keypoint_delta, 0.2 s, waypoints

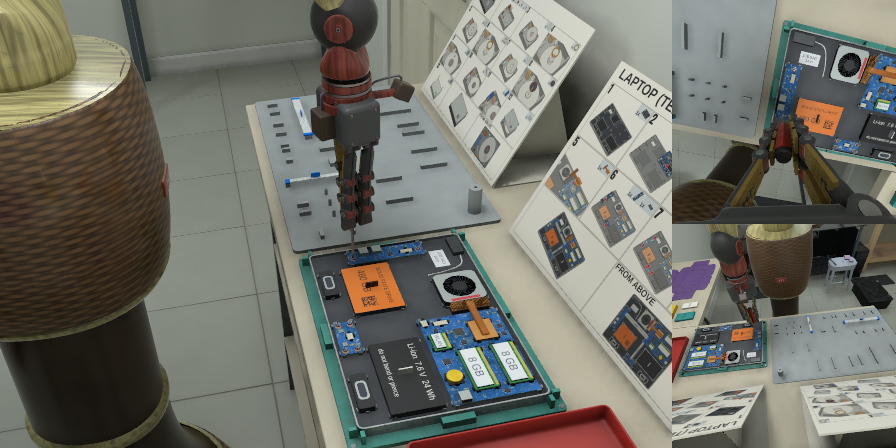R -4 581 890, 0 100 0, 44 0 -90, 16. Camera 1539, -3 56 83, 100 5 0

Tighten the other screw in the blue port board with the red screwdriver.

R500497501513499487489499512
